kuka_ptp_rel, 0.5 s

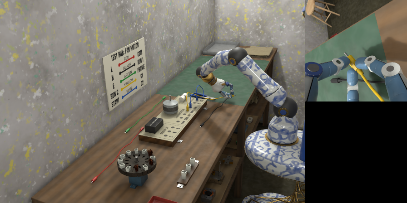R joints 2 41 -27 89 -24 76 -53, 405 -295 43, -56 -45 -70, 56 42 -71, 12, tips 0 -21 147, 11 1 144, -9 -1 143. Torso joints 404. Base. Camera -46 1562 866, 43 -80 -41, -89 -45 -6

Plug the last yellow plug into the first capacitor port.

PTP_REL {A1 4.24, A2 -15.49, A3 2.73, A4 3.62, A5 16.40, A6 -7.11, A7 3.89}
GRIP(0.0)
